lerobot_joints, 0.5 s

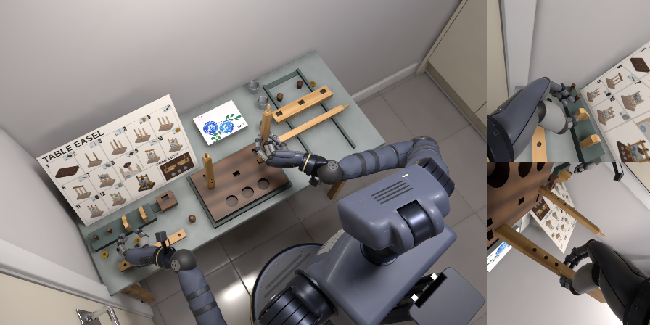R joints 12 45 -54 133 -43 -43 -11, 484 -111 209, 97 -23 -6, 23 97 4, 17, tips 15 30 124, 23 62 125, 6 61 125, -10 43 56, -22 42 51. L joints -5 28 -7 110 -23 -55 126, 557 375 85, 83 -18 -53, -21 -98 0, 26, tips 15 -27 124, 24 -67 125, 6 -67 125, -10 -40 66, -21 -39 60. Torso joints 675. Base. Camera 105 339 1405, 28 -27 -92, -67 -74 1
{"right_j1.pos": 12.4, "right_j2.pos": 44.8, "right_j3.pos": -54.1, "right_j4.pos": 133.1, "right_j5.pos": -42.8, "right_j6.pos": -43.2, "right_j7.pos": -10.6, "right_grip.pos": 17, "right_thumb_x.pos": 15.1, "right_thumb_y.pos": 29.8, "right_thumb_z.pos": 124.3, "right_index_x.pos": 23.2, "right_index_y.pos": 61.8, "right_index_z.pos": 124.9, "right_middle_x.pos": 6.3, "right_middle_y.pos": 61.2, "right_middle_z.pos": 125.3, "right_ring_x.pos": -10.1, "right_ring_y.pos": 43.0, "right_ring_z.pos": 55.9, "right_little_x.pos": -22.1, "right_little_y.pos": 42.0, "right_little_z.pos": 51.0, "left_j1.pos": -4.8, "left_j2.pos": 28.2, "left_j3.pos": -6.5, "left_j4.pos": 109.5, "left_j5.pos": -22.8, "left_j6.pos": -55.4, "left_j7.pos": 126.5, "left_grip.pos": 27, "left_thumb_x.pos": 14.9, "left_thumb_y.pos": -26.5, "left_thumb_z.pos": 124.2, "left_index_x.pos": 23.8, "left_index_y.pos": -67.5, "left_index_z.pos": 125.2, "left_middle_x.pos": 6.0, "left_middle_y.pos": -67.1, "left_middle_z.pos": 125.5, "left_ring_x.pos": -9.8, "left_ring_y.pos": -40.0, "left_ring_z.pos": 65.8, "left_little_x.pos": -21.4, "left_little_y.pos": -39.0, "left_little_z.pos": 59.6, "t1.pos": 674.6, "forward.pos": 0.0, "left.pos": 0.0, "turn_left.pos": 0.0}

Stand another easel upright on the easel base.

{"right_j1.pos": 11.8, "right_j2.pos": 44.8, "right_j3.pos": -55.2, "right_j4.pos": 131.6, "right_j5.pos": -45.7, "right_j6.pos": -40.3, "right_j7.pos": -11.1, "right_grip.pos": 2, "right_thumb_x.pos": 15.7, "right_thumb_y.pos": 50.8, "right_thumb_z.pos": 117.3, "right_index_x.pos": 22.7, "right_index_y.pos": 53.1, "right_index_z.pos": 122.3, "right_middle_x.pos": 5.6, "right_middle_y.pos": 49.8, "right_middle_z.pos": 120.5, "right_ring_x.pos": -10.2, "right_ring_y.pos": 43.2, "right_ring_z.pos": 55.8, "right_little_x.pos": -21.7, "right_little_y.pos": 42.0, "right_little_z.pos": 50.9, "left_j1.pos": -4.8, "left_j2.pos": 28.2, "left_j3.pos": -6.5, "left_j4.pos": 109.6, "left_j5.pos": -22.8, "left_j6.pos": -55.4, "left_j7.pos": 126.5, "left_grip.pos": 27, "left_thumb_x.pos": 15.1, "left_thumb_y.pos": -26.7, "left_thumb_z.pos": 124.2, "left_index_x.pos": 23.8, "left_index_y.pos": -67.6, "left_index_z.pos": 125.2, "left_middle_x.pos": 6.8, "left_middle_y.pos": -67.4, "left_middle_z.pos": 125.2, "left_ring_x.pos": -10.6, "left_ring_y.pos": -40.1, "left_ring_z.pos": 66.3, "left_little_x.pos": -21.1, "left_little_y.pos": -39.0, "left_little_z.pos": 60.3, "t1.pos": 674.6, "forward.pos": 0.0, "left.pos": 0.0, "turn_left.pos": 0.0}
